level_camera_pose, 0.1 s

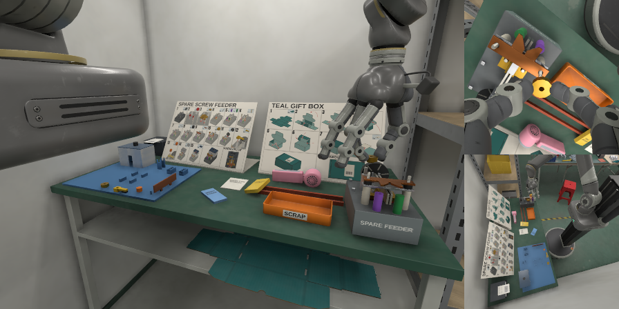R 301 140 499, 0 100 0, -98 0 -20, 19, tips 0 -22 176, 30 95 176, 0 20 177, -30 95 176. Base. Camera 1130, 0 27 96, 100 1 0
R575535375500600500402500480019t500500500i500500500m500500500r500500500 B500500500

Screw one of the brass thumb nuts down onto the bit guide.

R575536375500600500402500480004t500510497i500501499m500487495
